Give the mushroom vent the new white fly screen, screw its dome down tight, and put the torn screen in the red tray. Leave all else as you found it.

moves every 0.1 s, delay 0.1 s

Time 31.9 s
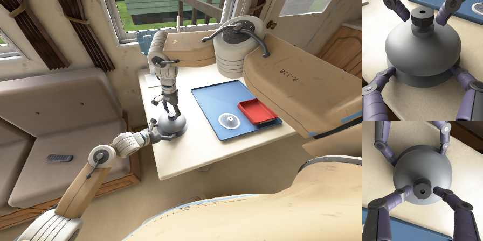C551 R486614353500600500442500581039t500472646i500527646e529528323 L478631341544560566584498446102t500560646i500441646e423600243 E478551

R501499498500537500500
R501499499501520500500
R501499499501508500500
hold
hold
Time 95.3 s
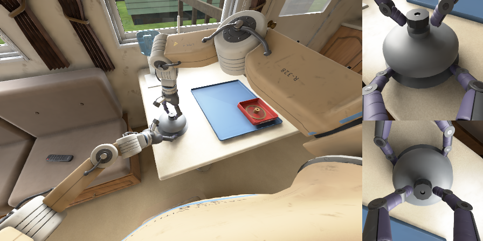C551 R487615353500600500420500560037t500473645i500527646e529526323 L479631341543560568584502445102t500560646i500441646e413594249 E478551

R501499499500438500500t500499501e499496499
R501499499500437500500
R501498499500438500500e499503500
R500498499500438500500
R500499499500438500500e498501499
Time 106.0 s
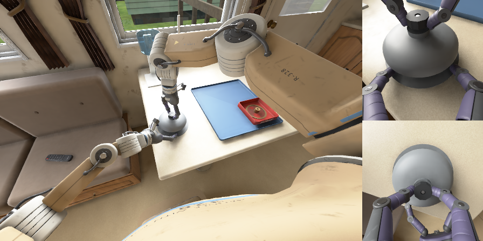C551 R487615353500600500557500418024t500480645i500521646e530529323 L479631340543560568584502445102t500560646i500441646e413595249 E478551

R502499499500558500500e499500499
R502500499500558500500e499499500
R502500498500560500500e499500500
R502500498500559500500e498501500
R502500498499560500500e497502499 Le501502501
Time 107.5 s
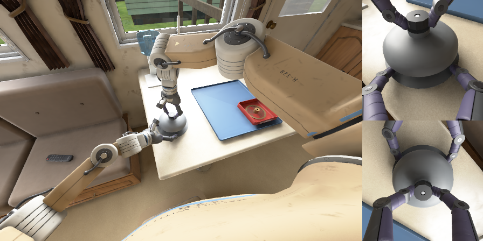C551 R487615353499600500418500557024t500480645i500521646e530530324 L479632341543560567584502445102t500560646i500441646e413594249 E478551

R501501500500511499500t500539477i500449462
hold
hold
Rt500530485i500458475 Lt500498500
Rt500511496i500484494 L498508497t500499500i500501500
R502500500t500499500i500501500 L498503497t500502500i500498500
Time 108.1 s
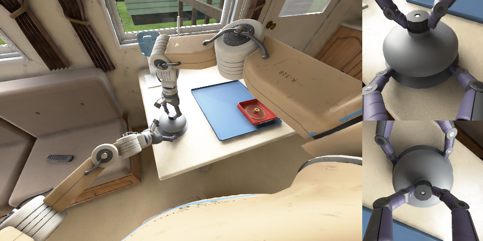C551 R486616353499600500425499566025t500480645i500521646e529530324 L479632341543560567584502445102t500560646i500441646e413594249 E478551

R502499500500502499500t500497500i500503500 L497497496t500504500i500497500
R501494499t500496500i500505500 L496489494i500496500
R501486498t500483500i500517500 L494482490t500503500
R504476497t500475499i500521500e505481500 L488481479501500499500
R510471497t500483500i500516500e510475500 L481485469502500499500
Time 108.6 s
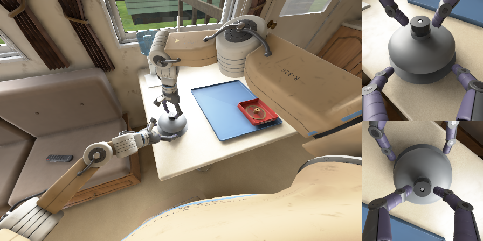C551 R487613353500600500426500567048t500468646i500532647e530529323 L477627337543561566584500446110t500564646i500437646e411594247 E478551

R521474497t500494500i500507500e523474504 L477487463502500498500t500499500
R533480497500500500500e535478508 L476488462502500498500
R541487496e541484509 L480490467
R543490496 L485492475501501499500
R537493497 L491495485
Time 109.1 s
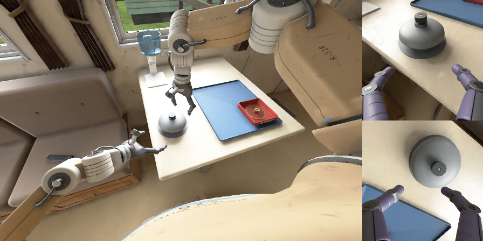C551 R501602352500600501426499567070t500456646i500543647e545516326 L466621320544558568584500446110t500563646i500437646e398596233 E478551

R527495497 L497498494501500500500
R515497498
hold
hold
hold
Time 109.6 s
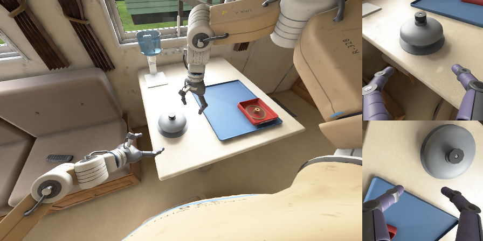C551 R511600351500600500426500567070t500457646i500543647e557514328 L465621318544557569584500446110t500563646i500437646e395596229 E478551

hold
hold
hold
hold
hold
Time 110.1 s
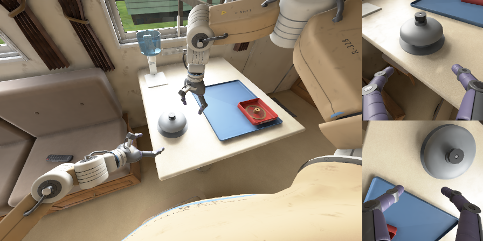C551 R511601351500600500426500567070t500457646i500543647e557514328 L465621318544557569584500446110t500563646i500437646e395596229 E478551

hold
hold
hold
hold
hold
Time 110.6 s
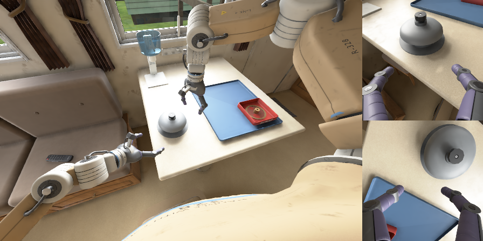C551 R511601351500600500426500567070t500457646i500543647e557514328 L465621318544557569584500446110t500563646i500437646e395596229 E478551

done
